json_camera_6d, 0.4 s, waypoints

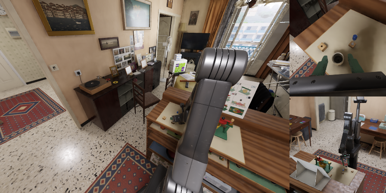R 248 177 807, -12 23 97, 98 -10 14, 54. Base. Camera 687, 0 -82 -57
{"arm": {"position": [0.248, 0.177, 0.807], "rotation": [-0.131, -0.969, 0.210, 0.984, -0.102, 0.145], "gripper": 0.054}, "base": [0.000, 0.000, 0.000]}

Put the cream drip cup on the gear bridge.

{"arm": {"position": [0.246, 0.187, 0.827], "rotation": [-0.137, -0.969, 0.207, 0.983, -0.107, 0.152], "gripper": 0.054}, "base": [0.000, 0.000, 0.000]}
